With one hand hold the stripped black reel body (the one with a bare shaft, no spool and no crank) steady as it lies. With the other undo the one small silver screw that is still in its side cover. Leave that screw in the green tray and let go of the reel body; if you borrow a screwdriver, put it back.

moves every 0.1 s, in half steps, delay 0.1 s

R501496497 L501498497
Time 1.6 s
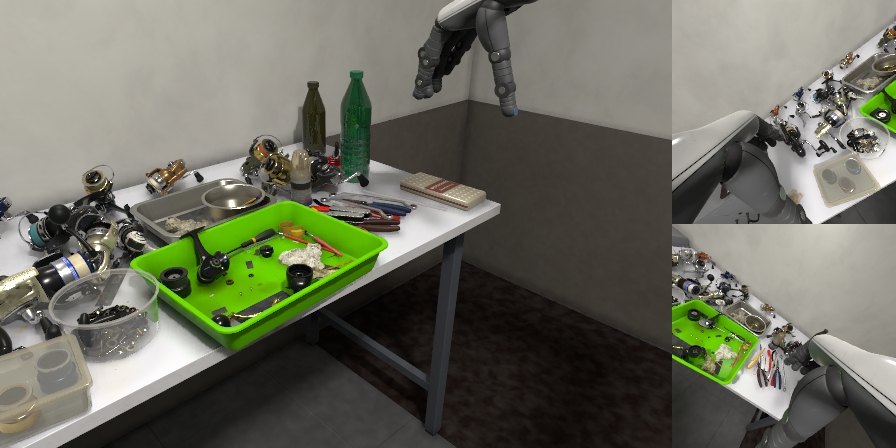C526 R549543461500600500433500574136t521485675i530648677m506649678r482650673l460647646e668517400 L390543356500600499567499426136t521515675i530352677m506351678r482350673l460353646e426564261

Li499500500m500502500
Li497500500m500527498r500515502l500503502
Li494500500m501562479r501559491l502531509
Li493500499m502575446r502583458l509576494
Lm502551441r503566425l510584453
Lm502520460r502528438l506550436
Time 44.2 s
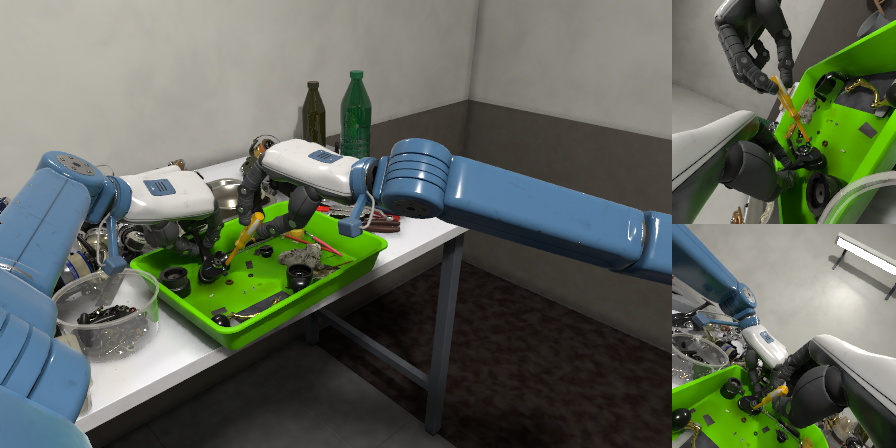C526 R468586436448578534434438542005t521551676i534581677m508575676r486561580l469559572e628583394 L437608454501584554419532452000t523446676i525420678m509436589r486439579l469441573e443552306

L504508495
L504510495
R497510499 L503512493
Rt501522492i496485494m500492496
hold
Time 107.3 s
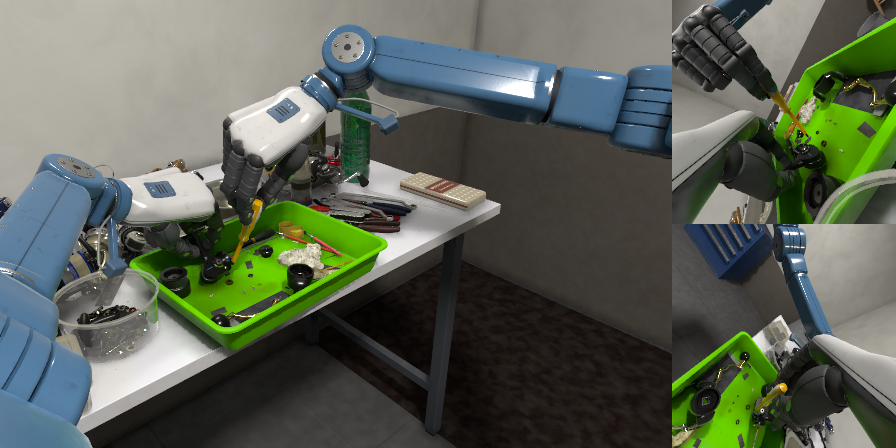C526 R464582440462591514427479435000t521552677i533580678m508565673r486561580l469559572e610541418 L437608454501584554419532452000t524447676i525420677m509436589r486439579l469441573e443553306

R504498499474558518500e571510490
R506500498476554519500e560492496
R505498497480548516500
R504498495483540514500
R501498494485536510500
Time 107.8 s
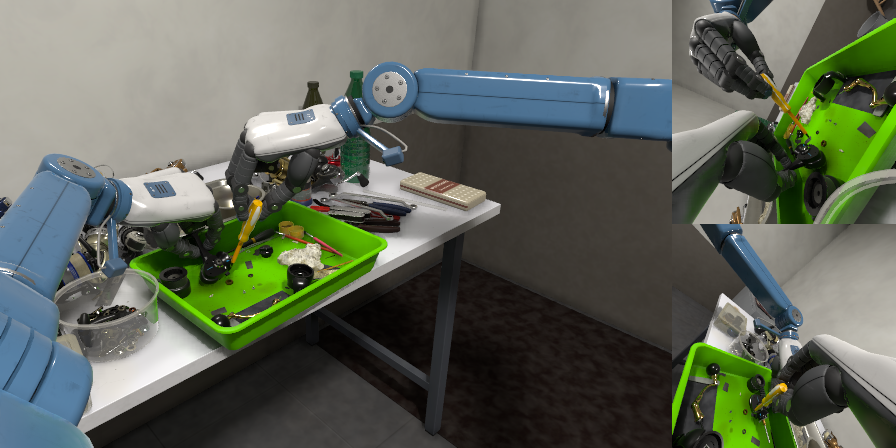C526 R465583441457589514411460479000t521552677i533580678m508565673r486561580l469559572e623539417 L437608454501584554419532452000t524447676i525420677m509436589r486439579l469441573e443553306

R504500495485534510500e517528489
R502500492485534510500e511560480
R503502493485536510500
R501498494485538510500e500570476
R501498497482542510500
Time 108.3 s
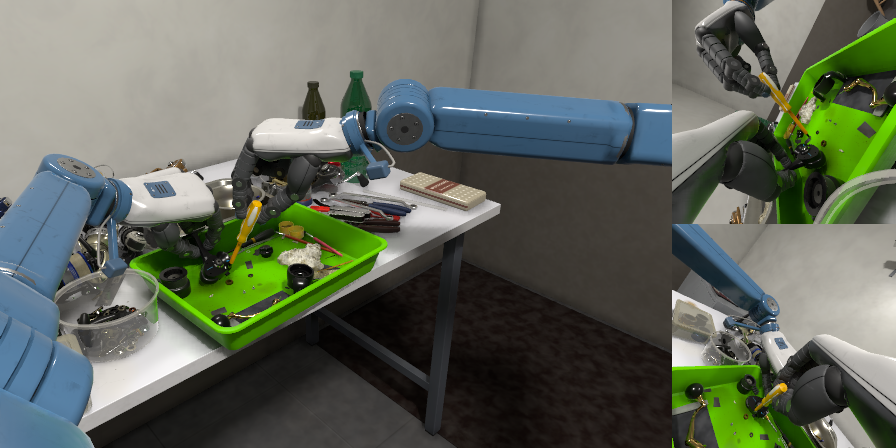C526 R466583440454588515413452515000t521552677i533580678m508565673r486561580l469559572e629547413 L437608454501584554419532452000t524447676i525420677m509436589r486439579l469441573e443553306

R501502494481548511500
R501502494479554512500
R503502493474566515500
R501500494468578517500
R502502492465586519500e401612437
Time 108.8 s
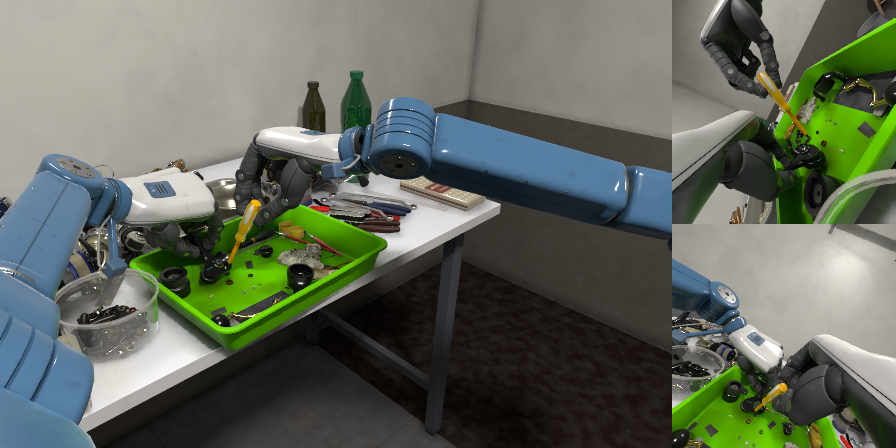C526 R466583439451585519446454570000t521552677i533580678m508565673r486561580l469559572e620577400 L437608454501584554419532452000t524447676i525420677m509436589r486439579l469441573e443553306

R503504491464588522500
R502506489464588522500
R500508490463588520500e351564434
R498504489464582518500e352538443
R498502489469572514500e367520450
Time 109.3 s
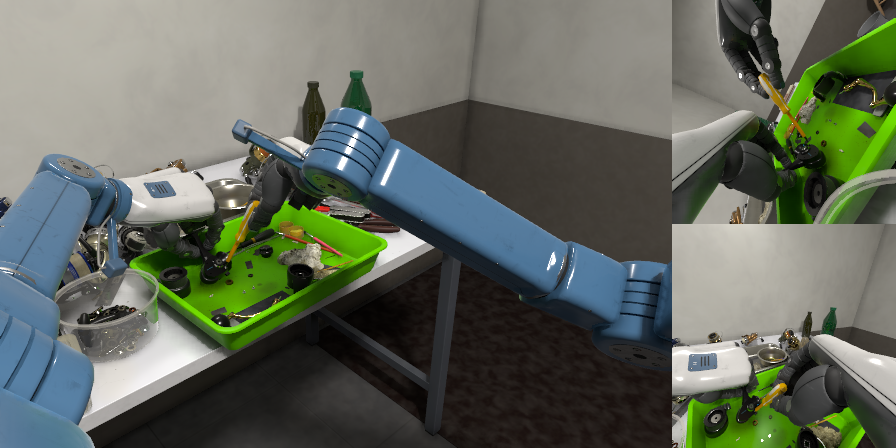C526 R467585438450582527524482596000t521552677i533580678m508565673r486561580l469559572e589598382 L437608454502584554419532452000t524447676i525420677m509436589r486439579l469441573e443553306

R496500491475558510500e384512451
R497504492481544508500e406508455
R497502495488528503500
R499500496496514501500
hold
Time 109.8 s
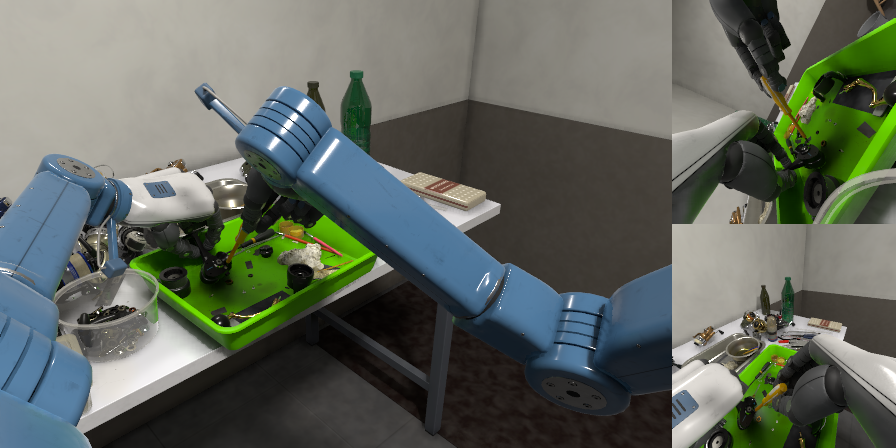C526 R467586437453582531555500583000t521552677i533580678m508565673r486561580l469559572e571600373 L437608454502584554419532452000t524447676i525420677m509436589r486439579l469441573e443553306

hold
R499496498501500497500
hold
hold
hold
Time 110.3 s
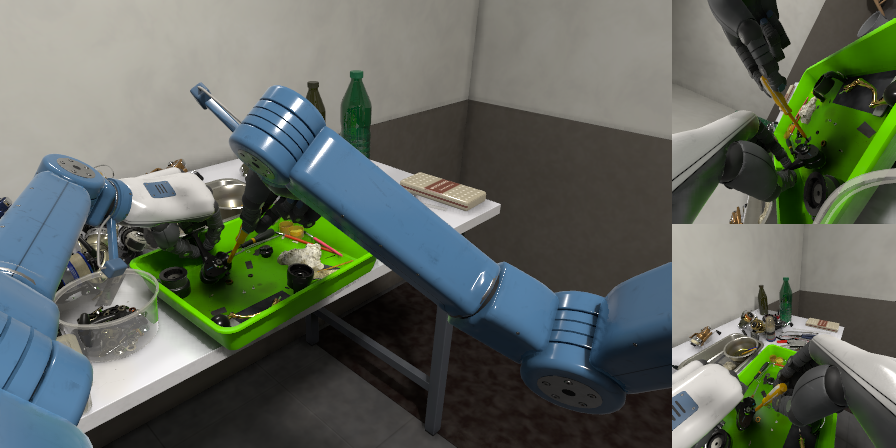C526 R467586437454583532556499583000t521552677i533580678m508565673r486561580l469559572e570600373 L437608454502584554419532452000t524447676i525420677m509436589r486439579l469441573e443553306

R499498498
hold
hold
hold
hold
